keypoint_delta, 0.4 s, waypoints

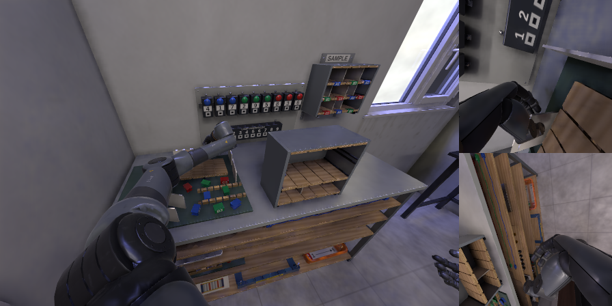R 551 431 175, -81 7 58, 15 99 8, 40, tips 17 19 124, 26 75 125, 6 75 125, -15 75 121. L -134 475 742, -56 82 -12, 12 -6 -99, 20, tips 16 -29 123, 25 -65 125, 6 -65 125, -13 -40 67. Base. Head 45 33. Camera 548, 0 54 84, 100 0 0

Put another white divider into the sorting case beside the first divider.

R500500499500504501499495500t500500500i500500500m500500500r500500500 L500500500498500512501499488t500494500i499507500m500507500r500500500 B500500500 E499500
